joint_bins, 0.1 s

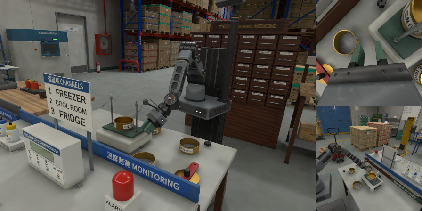R joints -22 48 94 -89 29 -60, 645 139 130, 68 -25 -69, -34 -94 1, 30. Torso joints 513. Base. Camera 1231 817 546, -67 -68 -31, -72 69 3

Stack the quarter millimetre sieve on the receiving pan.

127 140 111 132 127 121 81 128 128 128 128
